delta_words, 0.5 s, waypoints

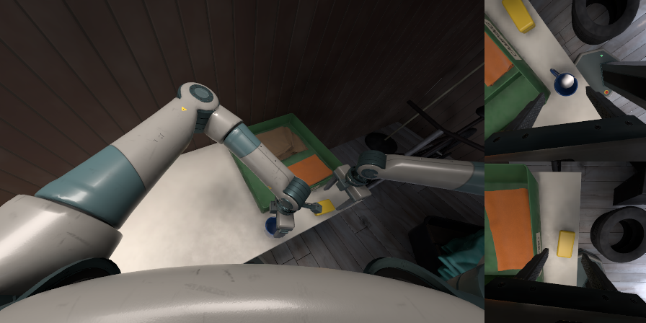R 397 670 280, 0 100 0, 28 0 -96, 84. L 135 659 181, 0 100 0, -8 0 -100, 104. Base. Head 0 54. Camera 814, 0 82 58, 100 0 0

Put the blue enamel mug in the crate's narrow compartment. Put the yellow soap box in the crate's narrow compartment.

R right 2 down 107 L right 5 down 86 near 2 B500500500
